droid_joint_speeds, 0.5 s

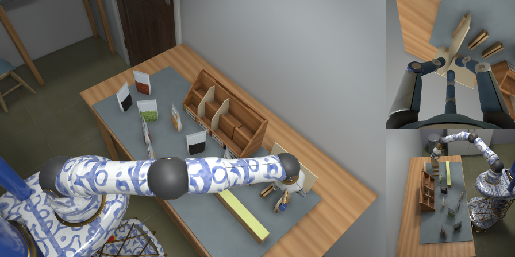R joints 60 63 40 62 -29 43 -114, 620 -410 165, 42 -5 -91, 7 100 -2, 23, tips 0 -20 146, 16 9 147, -17 10 146. Torso joints 565. Base. Camera 65 -529 1078, 41 45 -79, 74 -67 0

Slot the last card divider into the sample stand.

[-0.03, 0.06, -0.01, -0.06, -0.01, -0.01, 0.00, 0.94, 0.000, 0.013, 0.000, -0.013, -0.007, -0.001, 0.011, -0.006, 0.000, 0.000, 0.000, 0.000, 0.000]
